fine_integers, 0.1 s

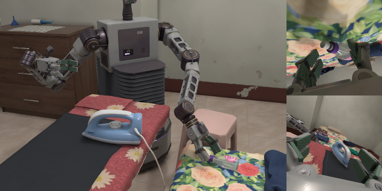R 411 -475 418, 79 61 -7, 62 -78 12, 112. L 831 25 50, 72 17 -68, -22 98 1, 76. Camera 1624 -718 781, -82 42 -39, 46 89 -2
41077,-47510,41816,-19082,-7902,-18537,11191,83071,2522,5022,-2539,23024,1237,7630

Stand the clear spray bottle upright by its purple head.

41059,-47494,41838,-19068,-7919,-18549,11200,83760,2633,3828,-2530,23039,1132,7328
